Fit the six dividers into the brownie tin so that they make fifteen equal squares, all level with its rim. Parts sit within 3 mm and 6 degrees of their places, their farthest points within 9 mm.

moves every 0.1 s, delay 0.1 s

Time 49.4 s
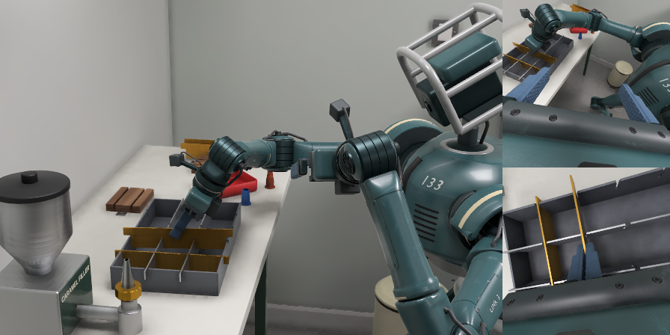C520 R459665592446584505510501599002e516639657 L533606536484544588599505516110e569647461

R501506500501500503500
R501505500500500502500
R500505500
R500505501
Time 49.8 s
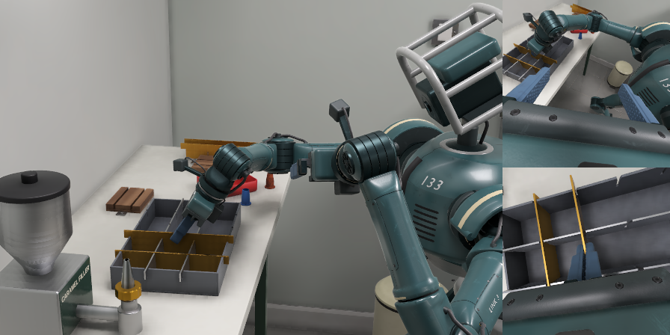C520 R459667592443582505510501599002e516641658 L533606536484544588599505516110e569647461

R500506500
R500506500
R500506500
R500504500
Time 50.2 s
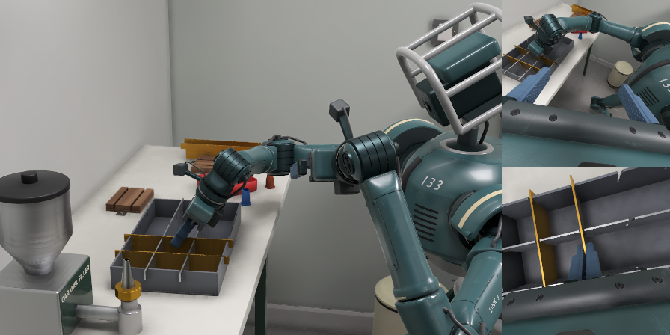C520 R459670592444582505510501599002e516642658 L533606536484544588599505516110e569647461

R500502500
hold
hold
R500501500500500500520
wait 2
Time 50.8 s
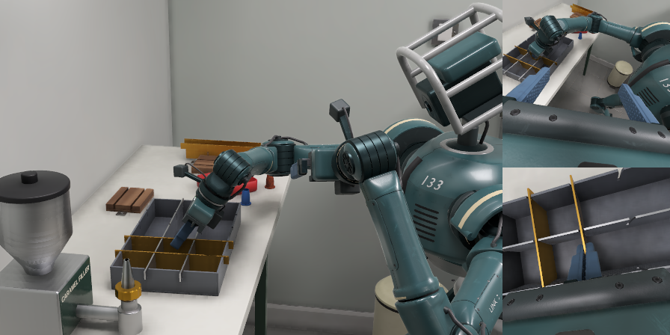C520 R459670592443582505510501599009e516642658 L533606536484544588599505516110e569647461

hold
hold
hold
R500497500
R500491500
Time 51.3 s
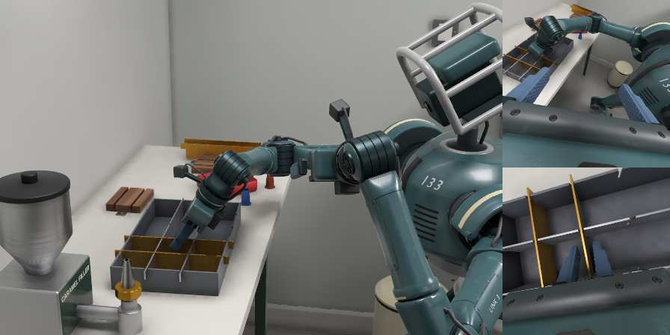C520 R459670592444582505510501599022e516642658 L533606536484544588599505516110e569647461

R501481502
R501469506
R502463516
R503466532
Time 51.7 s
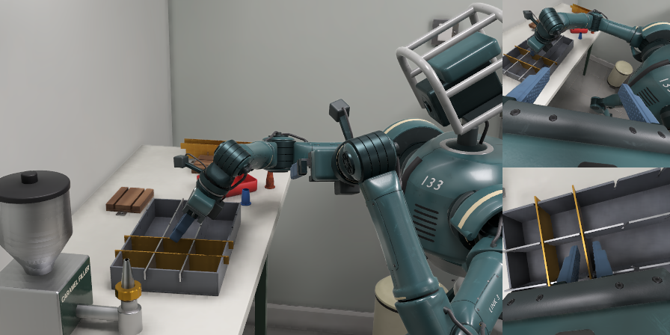C520 R459661594443582505510501599022e516637660 L533606536484544588599505516110e569647461

R504476546
R505486553500501500500
R505494555
R505498556
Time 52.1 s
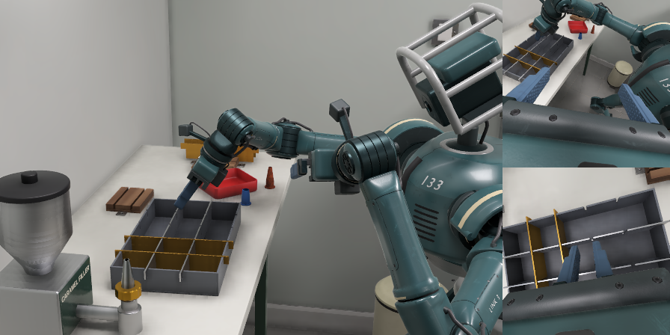C520 R461652613443582506511501599022e523635676 L533606536484544588599505516110e569647461

R505500557
R506500556500501500500
R506500556
R506500556
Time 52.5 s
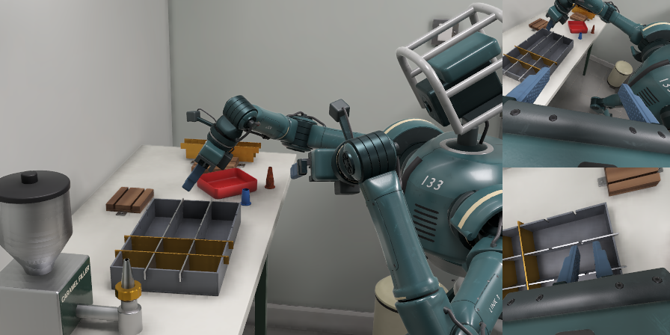C520 R463651637443582506512501599022e536636693 L533606536484544588599505516110e569647461

R505500556501501500500
R505500555
R505500556
R506500557500501500500
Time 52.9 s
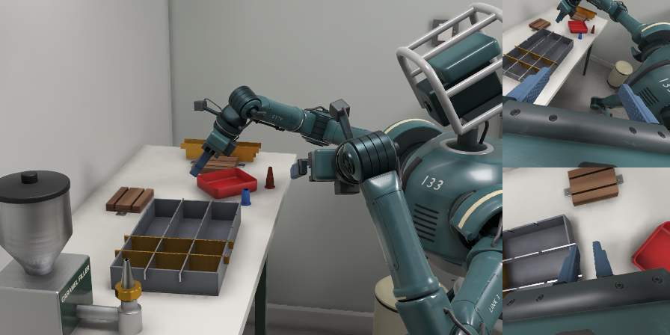C520 R465651661443582507512500599022e550636704 L533606536484544588599505516110e569647461

R506500556
R506500555
R505500556500501501500
R505500557
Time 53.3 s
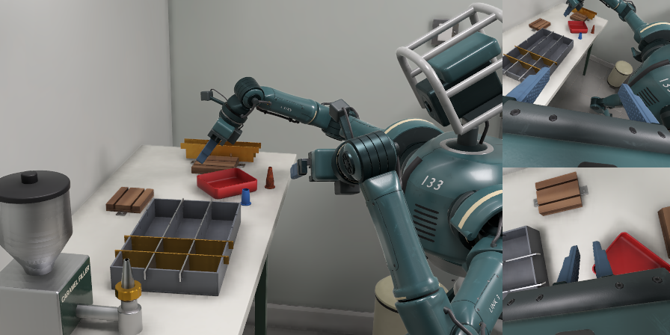C520 R467651684443582507513500599022e564634711 L533606536484544588599505516110e569647461

R506500556
R506499555
R506500556
R505500556500501500500
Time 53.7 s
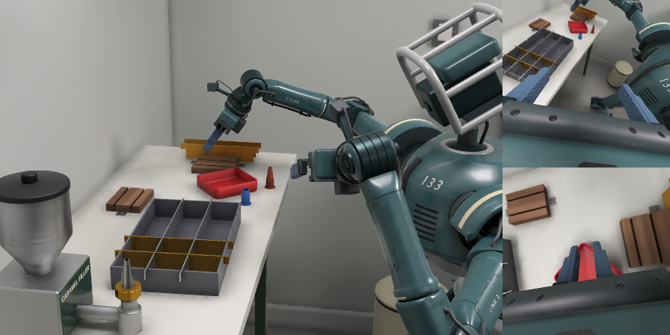C520 R469651708443582508514501599022e572632713 L533606536484544588599505516110e569647461

R505501556
R505502555
R506506554501501501500
R505512553
